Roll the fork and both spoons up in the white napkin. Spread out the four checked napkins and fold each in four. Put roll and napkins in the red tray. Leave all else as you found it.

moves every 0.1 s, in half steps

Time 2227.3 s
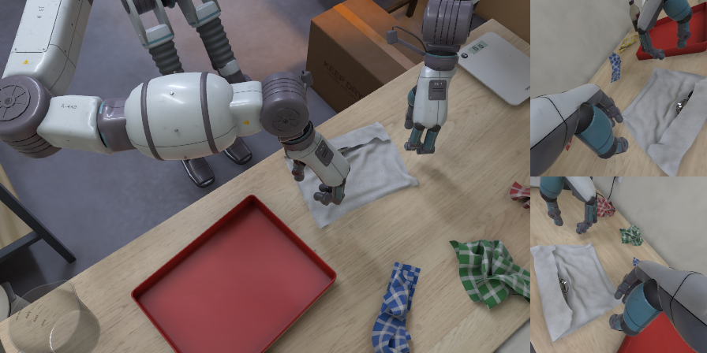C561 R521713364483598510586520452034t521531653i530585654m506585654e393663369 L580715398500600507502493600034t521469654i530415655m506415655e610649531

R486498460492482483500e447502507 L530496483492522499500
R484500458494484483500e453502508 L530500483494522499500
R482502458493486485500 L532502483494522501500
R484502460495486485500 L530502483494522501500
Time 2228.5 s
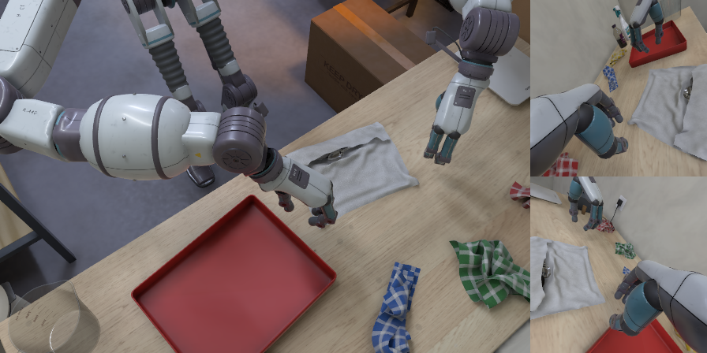C561 R516713350500600500595500469034t521531653i530585654m506585654e379665372 L589714391500600500529500596034t521469654i530415655m506415655e609653528

R531526515500502500500 L471524465500510500500
R535530515 L472526461500510498500
R535534517500502500500 L469530465500510500500
R533532517 L473528469500508500500
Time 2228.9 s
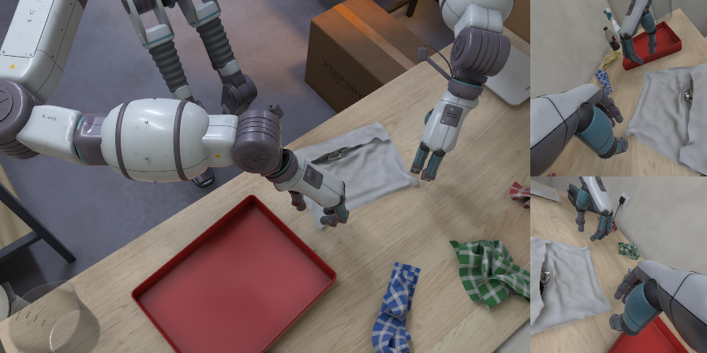C561 R523719353499600500595501468034t521531653i530585654m506585654e385668371 L583720384500600500536500593034t521469654i530415655m506415655e607655519

R525532512 L478530478
R521530510e518510500 L483528484
R513528507 L491526493
R509522507 L492524495e498502496
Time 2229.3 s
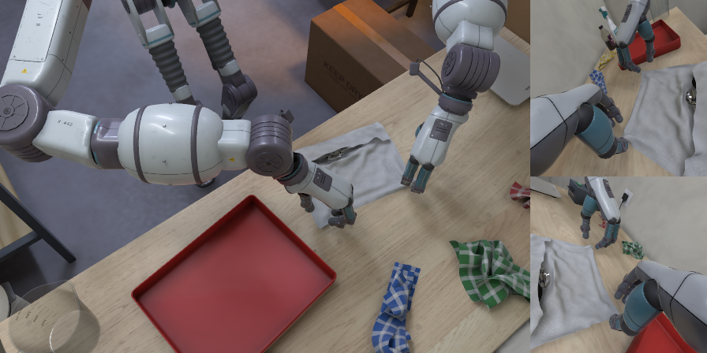C561 R528726355499600500595501467034t521531653i530585654m506585654e389671371 L579726380500600500538500593034t521469654i530415655m506415655e605659515

R506514505 L496516498e498502496
hold
R500500500
hold
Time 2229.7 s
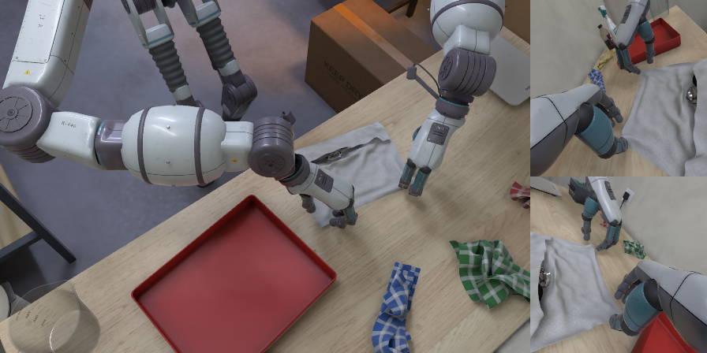C561 R529728356500600500595500467034t521531653i530585654m506585654e390672371 L579728380500600500538500593034t521469654i530415655m506415655e605659514

hold
hold
R500506502 L498506500
R500510502 L496510502
R502514504 L494514503
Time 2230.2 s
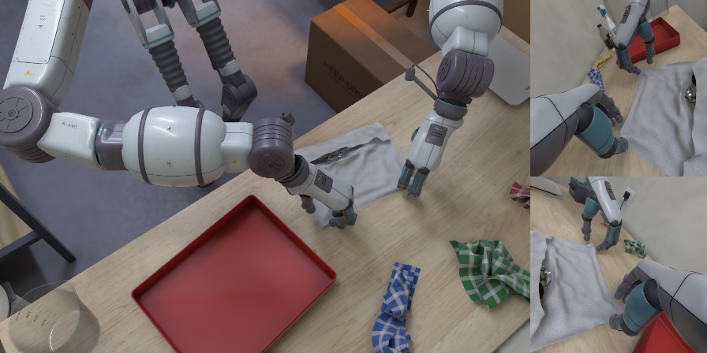C561 R529729356500600500595500467034t521531653i530585654m506585654e390673372 L578729380500600500538500593034t521469654i530415655m506415655e605659515

R502516504 L494516501
R502516504 L494516501
R500512502 L494512501
hold
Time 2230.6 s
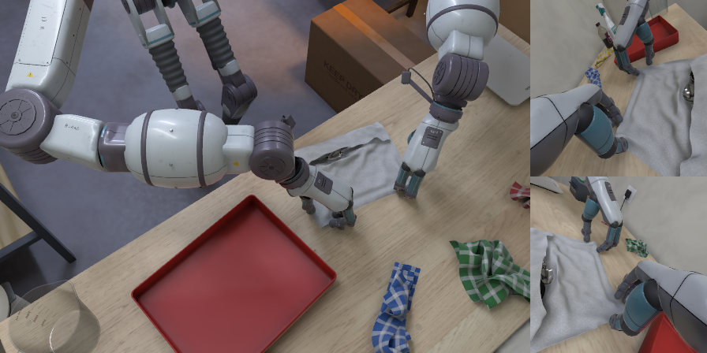C561 R529732357500600500595500467034t521531653i530585654m506585654e390674372 L577732380500600500538500593034t521469654i530415655m506415655e605661515

R500502502
hold
hold
hold
R500502500 L500504500
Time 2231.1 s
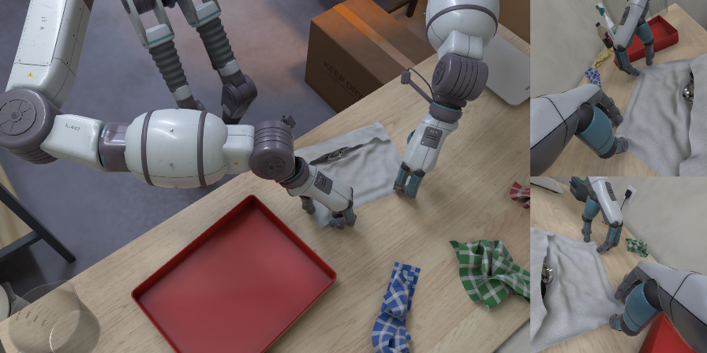C561 R529732357500600500595500467034t521531653i530585654m506585654e390674372 L577732380500600500538500593034t521469654i530415655m506415655e605661515

R500506500 L500506500
R500508500 L500508500
R500508500 L500508500
R500506500 L500508500
